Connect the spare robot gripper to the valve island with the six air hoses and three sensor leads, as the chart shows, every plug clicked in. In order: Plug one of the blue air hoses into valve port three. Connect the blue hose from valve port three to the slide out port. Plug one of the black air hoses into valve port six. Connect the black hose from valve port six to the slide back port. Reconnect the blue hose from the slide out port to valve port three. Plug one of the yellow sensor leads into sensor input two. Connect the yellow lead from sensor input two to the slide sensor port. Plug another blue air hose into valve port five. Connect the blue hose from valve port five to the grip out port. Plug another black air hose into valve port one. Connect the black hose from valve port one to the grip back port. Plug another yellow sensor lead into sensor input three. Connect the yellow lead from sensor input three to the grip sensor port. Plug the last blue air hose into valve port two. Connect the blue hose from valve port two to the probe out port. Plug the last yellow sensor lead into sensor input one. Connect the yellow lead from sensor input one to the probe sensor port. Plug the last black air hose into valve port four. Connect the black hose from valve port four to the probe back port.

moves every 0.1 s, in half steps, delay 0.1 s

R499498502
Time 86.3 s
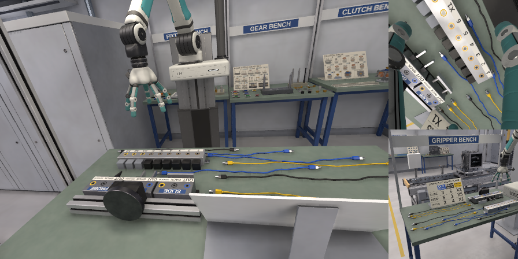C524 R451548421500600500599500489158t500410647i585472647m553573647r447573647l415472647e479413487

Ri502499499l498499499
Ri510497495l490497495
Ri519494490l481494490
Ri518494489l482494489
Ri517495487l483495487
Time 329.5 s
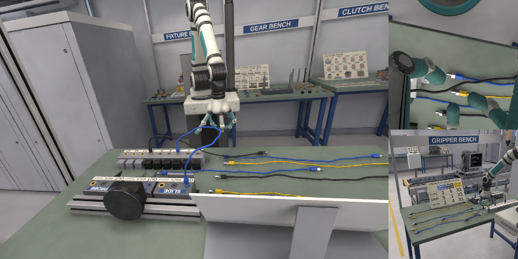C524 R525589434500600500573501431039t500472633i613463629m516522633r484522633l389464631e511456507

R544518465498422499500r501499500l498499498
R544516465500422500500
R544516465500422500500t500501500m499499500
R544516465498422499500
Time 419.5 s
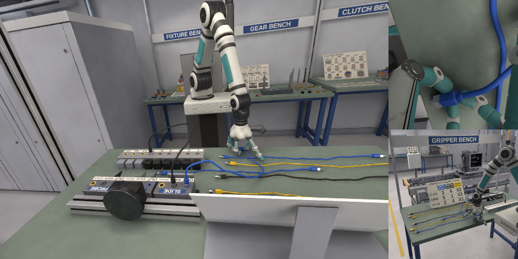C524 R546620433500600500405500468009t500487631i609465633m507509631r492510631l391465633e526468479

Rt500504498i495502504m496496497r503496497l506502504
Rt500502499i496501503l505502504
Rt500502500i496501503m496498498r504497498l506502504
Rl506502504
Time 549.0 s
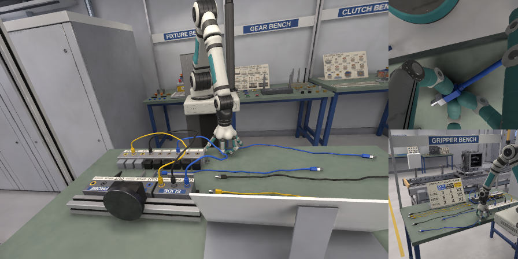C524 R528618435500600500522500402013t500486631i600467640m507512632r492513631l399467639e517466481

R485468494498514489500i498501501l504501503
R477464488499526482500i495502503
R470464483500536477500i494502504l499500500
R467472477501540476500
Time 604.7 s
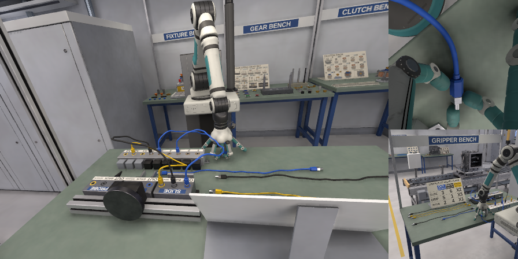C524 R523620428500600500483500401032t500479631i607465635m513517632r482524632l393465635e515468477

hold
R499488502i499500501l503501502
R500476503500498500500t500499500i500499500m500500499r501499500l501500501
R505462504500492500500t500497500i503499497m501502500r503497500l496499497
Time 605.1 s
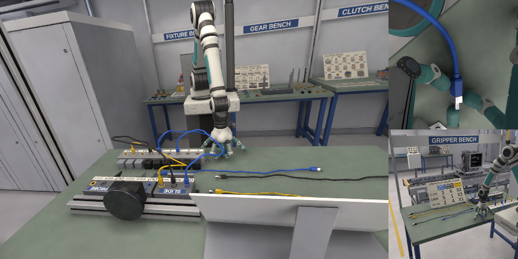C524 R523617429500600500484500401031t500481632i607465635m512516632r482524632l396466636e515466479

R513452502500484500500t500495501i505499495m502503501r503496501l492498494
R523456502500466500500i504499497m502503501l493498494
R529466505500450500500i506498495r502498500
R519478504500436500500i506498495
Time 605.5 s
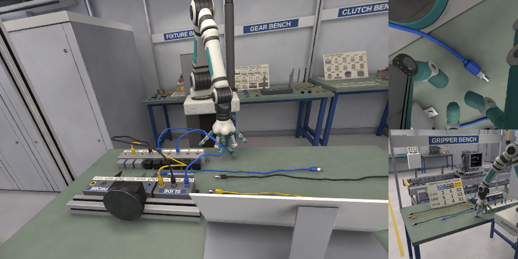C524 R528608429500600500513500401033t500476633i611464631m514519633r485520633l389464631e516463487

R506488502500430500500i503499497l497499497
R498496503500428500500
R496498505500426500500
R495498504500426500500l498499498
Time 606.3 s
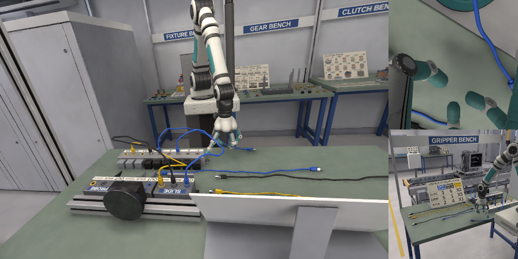C524 R528607429500600500586500448033t500476633i613463629m514520633r486520633l387463629e515462488

R499498502500494500500
hold
hold
R513498500500490500500
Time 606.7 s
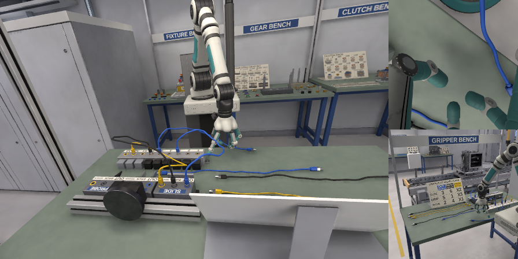C524 R528607429500600500587500451033t500476633i613463629m514520633r486520633l387463629e515462488

R530496497500478500500
R551496496500460500500
R561498496501444498500
R558498499500434497500
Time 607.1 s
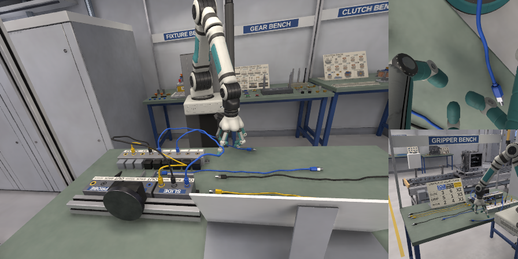C524 R540607428500600501599500483033t500476633i613463629m514520633r486520633l387463629e519463487

R549500505498430499500
R545502507500430500500
R542502507500428500500
R540502507501428498500
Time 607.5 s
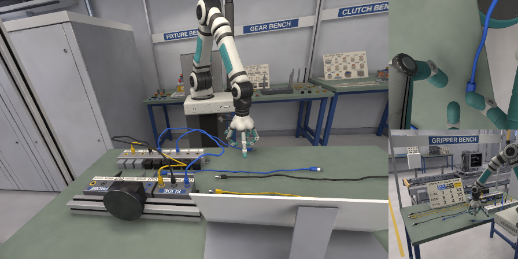C524 R548608429499600500596501530033t500476633i613463629m514520633r486520633l387463629e524464486

R541500509500428497500
R541502509498428499500
R537502508500432500500
R528500506500448500500
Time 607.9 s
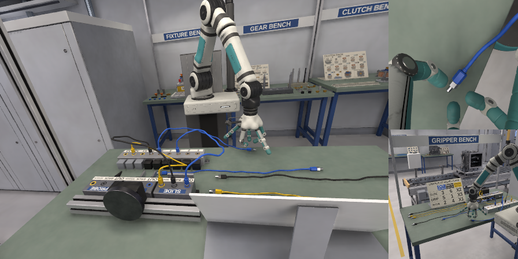C524 R558608430499600500563500577033t500476633i613463629m514520633r486520633l387463629e528465486

R519498504501464498500
R508498503501482498500
hold
R499500502498500499500
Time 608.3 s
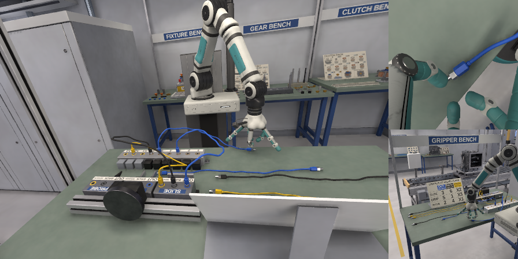C524 R560608431500600501554500584033t500476633i613463629m514520633r486520633l387463629e529466486

hold
hold
R490510507500496500500
R482524511500494500500
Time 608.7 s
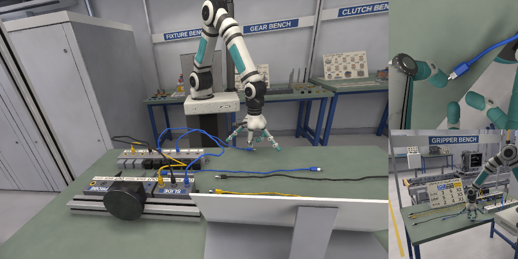C524 R559609431500600500553500585033t500476633i613463629m514520633r486520633l387463629e529466485

R479538512500494500500
R483542510500494500500
R490536507
R496526505
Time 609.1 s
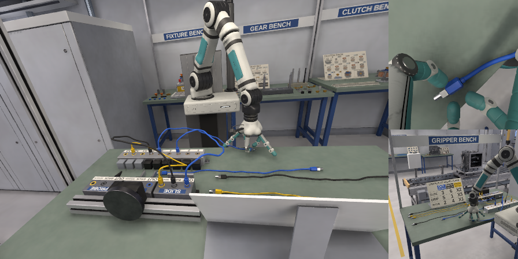C524 R556618433500600501549500587033t500476633i613463629m514520633r486520633l387463629e531469480

R498514503
R499502502
hold
hold
R499500502500504500500
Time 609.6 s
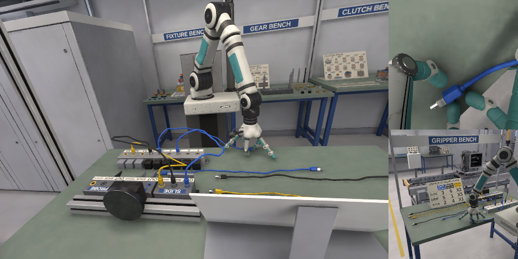C524 R556620433500600500550500587033t500476633i613463629m514520633r486520633l387463629e531470479

R496500502500508500500t500502500m499498500r501498500
R496500502t500505500m497496500r503496500
Rt500505500m497496500
Rt500505500m497496500r503496500
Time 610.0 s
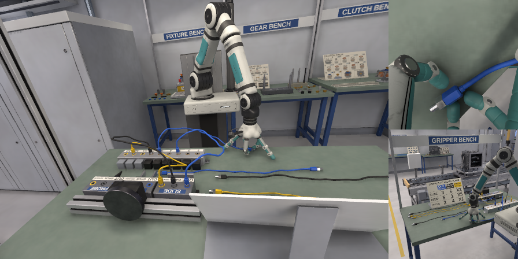C524 R556620433500600501553500585025t500480633i613463629m512517633r488517633l387463629e531470479

Rt500505500m497496500r503496500
Rt500505500m497496500r503496500
Rt500505500m497496500r503496500
Rt500500499m500499500r503495500
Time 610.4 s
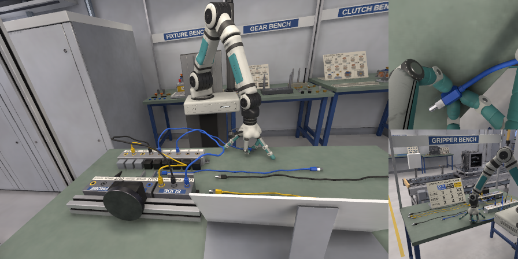C524 R556620433500600501553500585015t500485633i613463629m509513633r491513633l387463629e531470479

Rt500501499m499499499r500499499
Rt500504497i498501502m498496497r501498497l502501502
Rt500508495i494502505m496494495r503496496l505502504
Rt500509493m495493494r504494495l507502506
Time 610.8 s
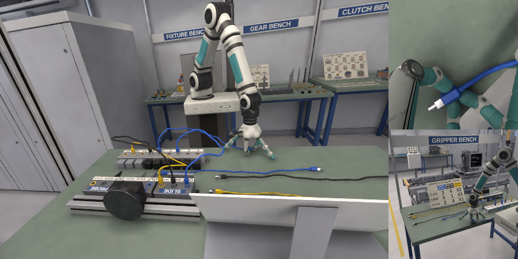C524 R556620433500600501553500585013t500485633i611464631m509512633r492512632l389464631e531470479

Rt500508494i494502505m496494495l506502505
Ri494502505l506502505
Ri494502505m497493496l506502505
Ri494502505l506502505
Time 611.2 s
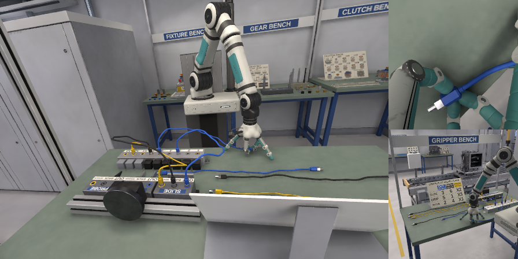C524 R556620433500600500553500585012t500486632i606466635m508512632r492511632l394465635e531470479

hold
Rt500506496i496501503m497495496r502496497l503501502
Rt500502499i499500501m499498499r501499499l501500501
Rt500499500i501500499m500501500r500501500l499500499
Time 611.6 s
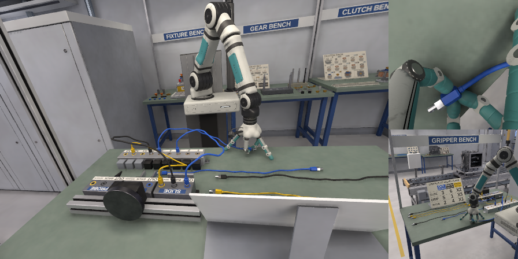C524 R556620433500600500553500585013t500486633i605466636m508512632r492512632l394466635e531470479

Ri500500499
Rt500499499m501501499r499501499
hold
Rt500497500i501500500m502502500r498502500l501500501
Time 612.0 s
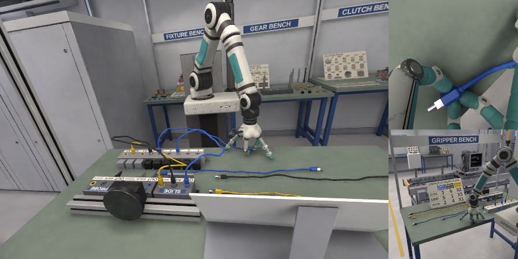C524 R556620433500600500553500585016t500484632i606466635m509514632r491513631l393465634e531470479

Ri502500499m502502500
Ri500500501
Ri498501502
Rl500501500
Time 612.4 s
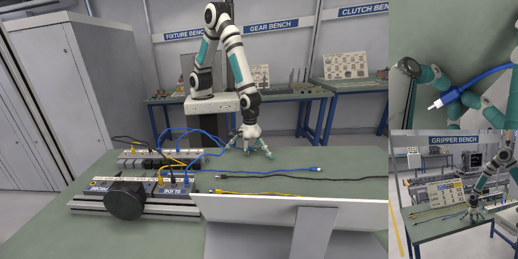C524 R556620433500600500553500585021t500481633i607466634m511515632r490515632l393465634e531470479

R500496500
R502494501t500502500i505498495m500499501r500499501l494498495
Rt500505500i506497494m498496501r502496501
Rt500505500
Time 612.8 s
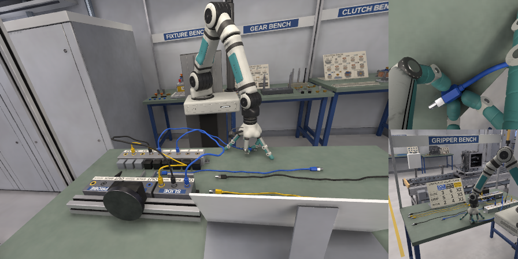C524 R556619433500600500553500585019t500483633i608465634m511515633r490514633l391465633e531470479

Rt500505500m497495500r503496500
Rt500501498i504499496m499498498r501499498
Rt500504496i502500498m497497496r502496496l500500499
Rt500507493i498501501m496495494r504494494l503501503
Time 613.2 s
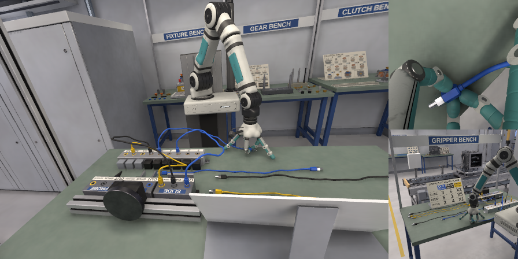C524 R556619433500600501553500585014t500485633i609464633m509513633r492512632l390464632e531470479

Rt500508494i496502504m496494495l506502505
Ri495502504r503495497l506502505
Ri496501503l506502504
Rl505502504
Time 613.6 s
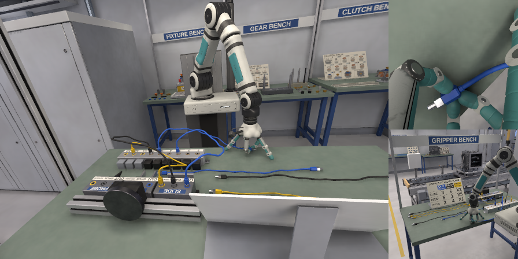C524 R556619433500600500553500585013t500486632i604467637m508512632r492511632l396466637e531470479

R499498502i496501503l505502503
Rl506502504
hold
Rt500505496i499500500m498496497r502496497l504501503
Rt500502499m499498499r501499499l501500501
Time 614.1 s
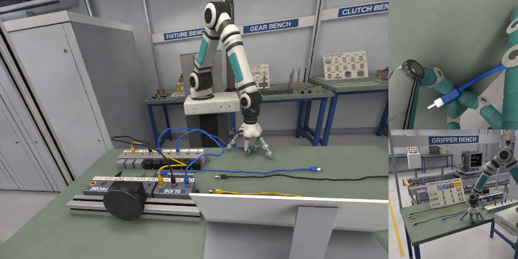C524 R556619433500600500553500585013t500486632i602467639m508512632r492511632l398467638e531469480

Rt500499500i501500499m500501500r500501500l499500500
Rl499500499
Rm501501500r499501500l499500499
Rt500499500
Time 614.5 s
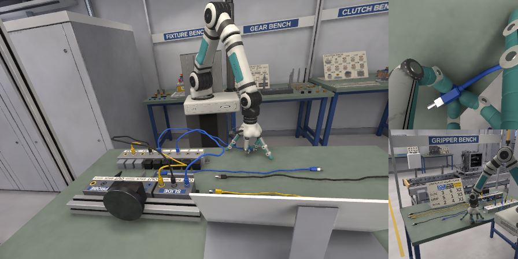C524 R556619433500600500553500585015t500484632i601467639m509514632r492512632l398467638e531469480

Rt500497500m502502500r498502500l499500499
Rt500497499m502502499
Rm501501500
Rt500500499i503499498
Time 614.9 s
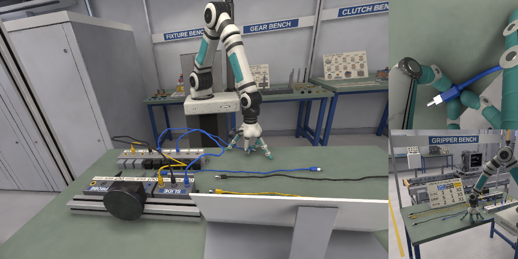C524 R556619433500600500553500585020t500481632i601467639m511515632r490514632l399467639e531469480

Rt500501500l498499498
R500502500
R500500500
R500500500l497499497
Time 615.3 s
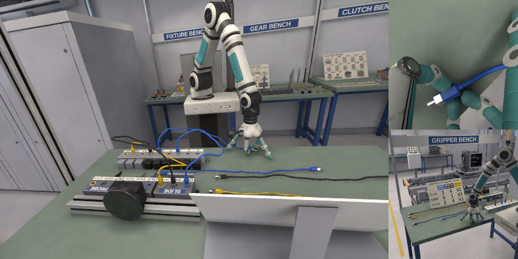C524 R557619432500600500553500585020t500482631i603467637m511515632r490514632l399467639e531469480

hold
Ri499500501l496499496
Rt500500501i509497492m500499500r500499500l487496488
Rt500504501m498496500r502496500l487496489
hold
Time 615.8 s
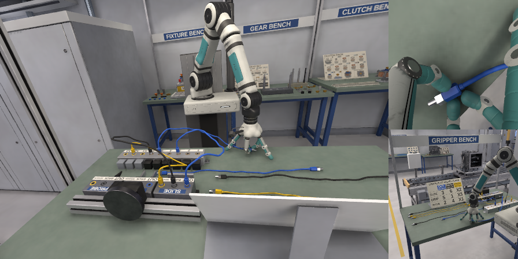C524 R557619432500600500553500585020t500482632i607465634m511515632r490514632l395466636e531470479

R499498502500500500500t500505500m497496500r503497500l494498494
Rt500501500m500499500r501500500
Rt500503497i498500501m498498498r502498498l499500499
Rt500506494i495502504m497495495r503495495l501500501
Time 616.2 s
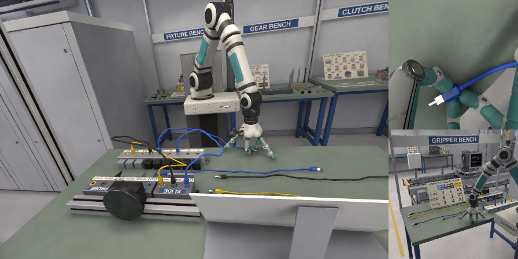C524 R557619432500600500553500585015t500485633i612464630m509513633r492512633l391465633e531470479

Rt500508494i494502505m496494494r504494495l504501503
Rt500507495i494502505r503494496l505502504
Ri494502505m496494496l506502504
Ri494502504l506502504
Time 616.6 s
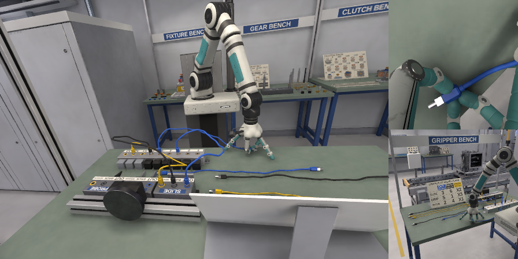C524 R557619432500600500553500585013t500486632i606466635m509512632r492511631l395466636e531470479

Ri494502504l506502504
Ri494502504l506502504
Rt500508494i493502504m496493494r504494495l507502504
R499494502t500510493m495491493r504492494
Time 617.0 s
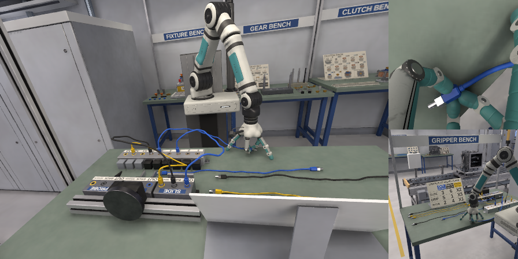C524 R557619432500600500553500585012t500486632i600468639m508512632r492511631l400467639e531470480

R498484503i493502504l507502504
R492468504502502504500i494502503r504492494l507502504
R486450505503504510500i495502503l507502504
R476432505501508518500i496501503
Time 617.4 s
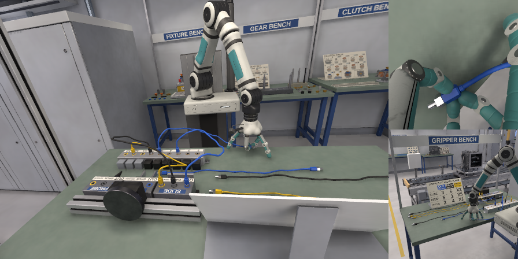C524 R555613433497600501554501584012t500486632i593470643m508512632r492511631l408470644e529467484

R467420507502510527500
R460414507503512532500
R456412509503514535500
R454412508502514537500
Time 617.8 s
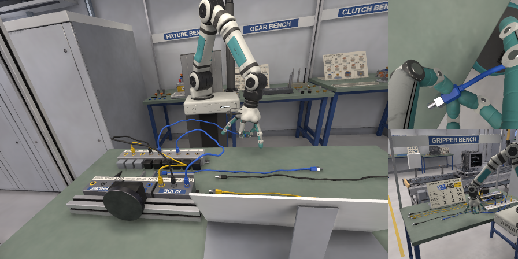C524 R546593434473596504560514579012t500486632i590470645m508512632r492511631l411471645e525462493

R454416508501518536500
R461428508495526529500
R468444506489536522500
R475466506479548514500
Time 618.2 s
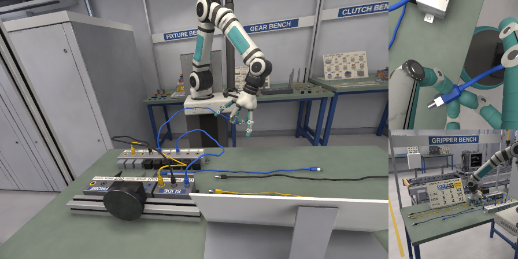C524 R538580436458590507570528566012t500486632i590470645m508512632r492511631l411471645e523459499

R482480504472558507500
R486488502470564503500
R486492502469568501500
R488494503467568500500
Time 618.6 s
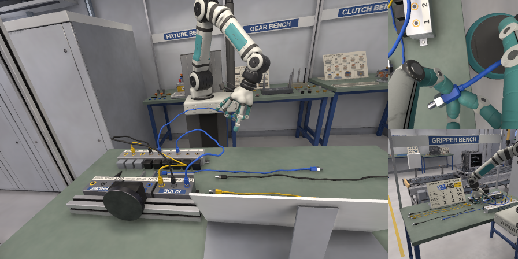C524 R535577436458590507589540520012t500486632i590470645m508512632r492511631l411471645e521458501

R488494503468566499500
R488492503470566500500i500500499m496491494
R486492502471568498500
R486494502472568494500i499500500
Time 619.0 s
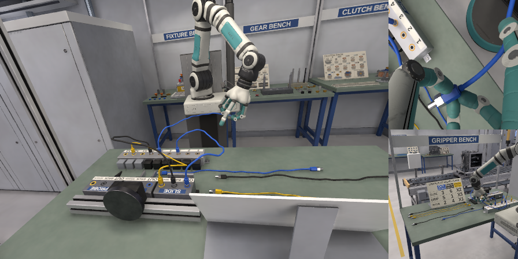C524 R532576436463593507584537459012t500486632i590471645m508512632r493511631l411471645e518457504

R486494502473568489500
R484496501474568485500
R483498502476568479500
R483498502480568477500
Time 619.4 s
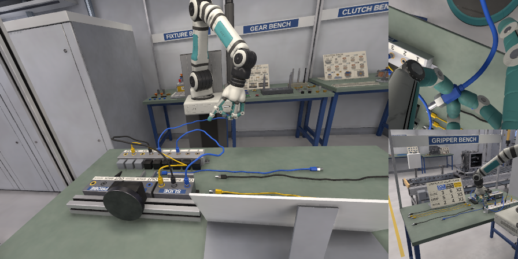C524 R530575436475597505559519422012t500486632i589471645m508512632r493511631l411471645e514456510

R483498502482568477500
R483500502485568476500
R483504502489566474500
R485516504492558474500
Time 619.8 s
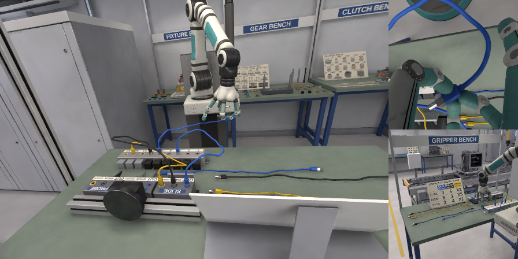C524 R528576436495600502515502401012t500486632i589471645m509512632r493511631l411471645e510455516

R486532505495548476500m496491493r503492495
R488554506498536479500
R491572506497524480500
R489584504497512480500
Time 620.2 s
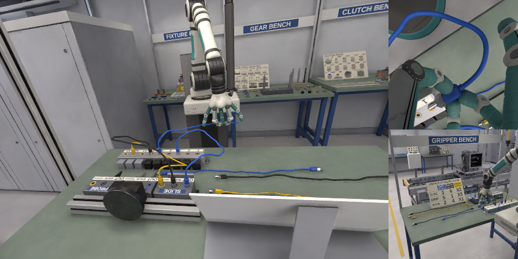C524 R526587437511599498486500401012t500486632i589471645m509512632r493511631l411471645e510456512

R486586499498506483500
R479578492498504486500
R475564483497500488500
R471544473
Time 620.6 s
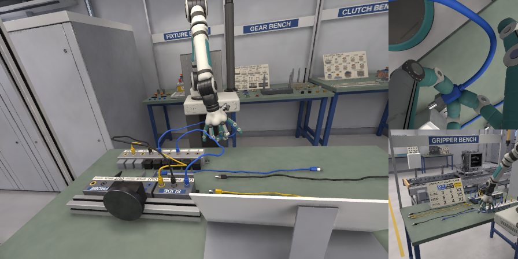C524 R523604435522597497484501401012t500486632i589471645m509512632r493511631l411471645e508459495

R468528466498500496500m494492493r505492493
R468514463
R468508466
R477504475
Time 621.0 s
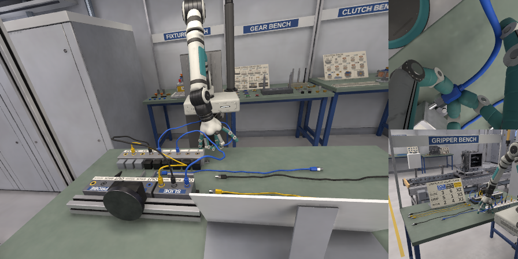C524 R516609427524597496484500401012t500486632i589471645m508512632r493511631l411471645e505463486

R486500485
R494498495
hold
hold
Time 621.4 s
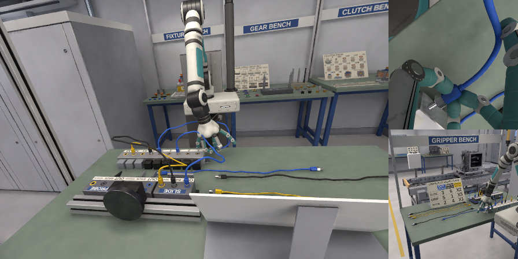C524 R514609425524597496484500401012t500486632i589471645m508512632r493511631l411471645e505464484

hold
R496514502501500508500
R492528501502500517500
R483522502502500514500
R476506505
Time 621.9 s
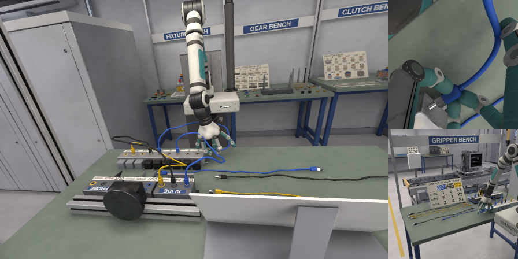C524 R513613425516599497484500401012t500486632i589471645m508512632r493511631l411471645e506465481

R480496503
R490492500
R491488498500500497500
R492482497499500494500
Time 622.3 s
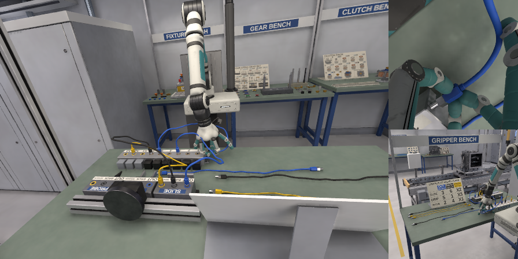C524 R511613425515599498484500401012t500486632i589470645m509512632r495511631l411471645e505465482

R490480497498500493500
R488480499
R490486500500500497500
R494492501
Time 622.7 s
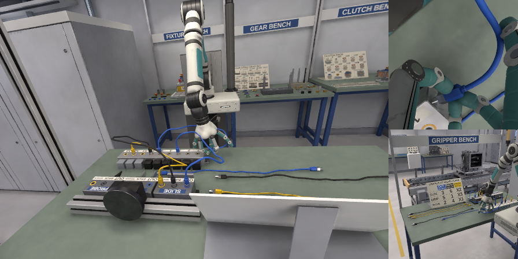C524 R510609424519598497483500401011t500486632i590470645m508512631r495511631l411471645e504464484

hold
hold
hold
hold
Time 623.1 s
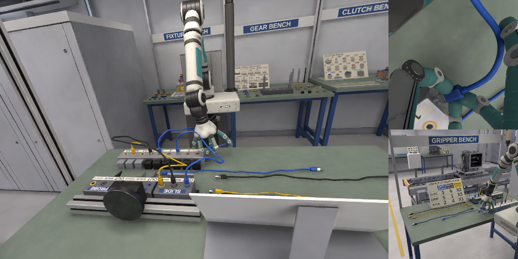C524 R510609424519598497483500401011t500486632i590470645m508512631r495511631l411471645e504464484

hold
hold
hold
R491490498500500497500
